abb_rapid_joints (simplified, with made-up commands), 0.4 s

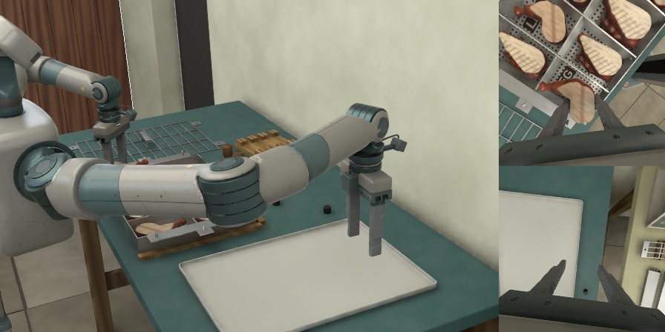R joints 117 66 -113 82 -80 93 26, 591 -570 198, 0 0 -100, -20 -98 0, 78. L joints 108 72 -113 137 -91 82 10, 407 353 85, 0 0 -100, -81 -59 0, 59. Torso joints 769. Base. Camera -249 -1512 929, 47 78 -40, 84 -54 -5
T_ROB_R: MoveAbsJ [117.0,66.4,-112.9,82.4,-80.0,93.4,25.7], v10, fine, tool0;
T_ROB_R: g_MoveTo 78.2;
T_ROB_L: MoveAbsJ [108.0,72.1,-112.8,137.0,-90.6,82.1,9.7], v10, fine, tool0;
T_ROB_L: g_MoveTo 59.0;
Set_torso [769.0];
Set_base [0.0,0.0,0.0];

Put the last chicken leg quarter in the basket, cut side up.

T_ROB_L: MoveAbsJ [106.6,71.7,-113.3,136.9,-92.1,81.1,10.7], v20, fine, tool0;
T_ROB_L: g_MoveTo 51.1;
Set_base [0.1,0.2,0.0];
